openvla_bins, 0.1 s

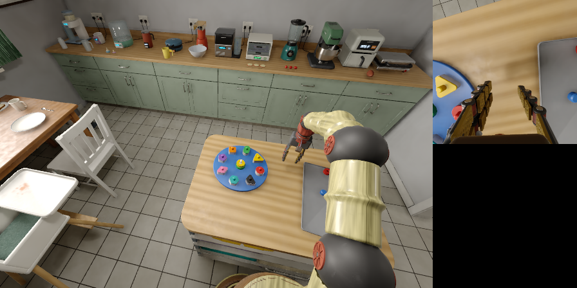R 414 79 987, 0 66 76, 91 31 -27, 53. Base. Camera 916, 0 -66 -75

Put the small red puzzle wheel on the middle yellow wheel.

147 129 127 128 128 129 102 128 128 128
